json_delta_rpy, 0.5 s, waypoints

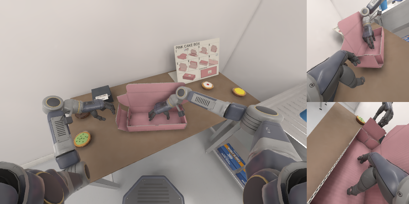R 485 -37 16, -2 4 -100, -4 100 4, 96, tips 16 -10 123, 24 105 124, 6 100 126, -10 40 66, -21 39 60. L 450 250 104, 2 -34 -94, -57 77 -29, 45, tips 15 -17 124, 24 -77 125, 7 -77 125, -10 -40 66, -21 -39 60. Base. Head 0 50. Camera 106 0 629, 64 0 -77, 0 -100 0

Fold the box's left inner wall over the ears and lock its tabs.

{"right": {"position": {"x": -2.8, "y": -3.6, "z": -16.6}, "rotation": {"roll": -2.5, "pitch": 0.2, "yaw": 0.6}, "thumb": {"thumb_x": -3.1, "thumb_y": 2.4, "thumb_z": -0.1}, "index": {"index_x": -0.5, "index_y": 0.9, "index_z": -0.7}, "middle": {"middle_x": 1.0, "middle_y": 4.5, "middle_z": 0.9}, "ring": {"ring_x": 0.0, "ring_y": 0.0, "ring_z": -0.2}, "little": {"little_x": 0.5, "little_y": 0.0, "little_z": -0.7}}, "left": {"position": {"x": 1.7, "y": -22.3, "z": -33.5}, "rotation": {"roll": -6.2, "pitch": -4.3, "yaw": -7.3}, "thumb": {"thumb_x": -0.1, "thumb_y": -0.7, "thumb_z": 0.1}, "index": {"index_x": 0.0, "index_y": -0.1, "index_z": 0.0}, "middle": {"middle_x": -0.9, "middle_y": 0.3, "middle_z": 0.2}, "ring": {"ring_x": -0.2, "ring_y": 0.3, "ring_z": -0.4}, "little": {"little_x": 0.3, "little_y": -0.8, "little_z": -0.5}}, "head": {"pan": 0.2, "tilt": 0.0}}
